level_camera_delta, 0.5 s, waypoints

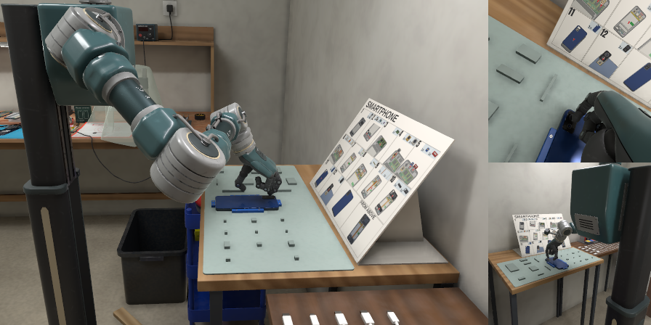R 43 427 969, -15 98 13, 99 14 4, 38, tips 15 11 114, 15 84 115, 6 44 74, -10 40 66, -22 39 59. Base. Camera 1306, 1 33 94, 100 -2 0

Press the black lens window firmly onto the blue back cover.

R500510500500500500501t500500500i500500500m500500500r500500500l500500500 B500500500
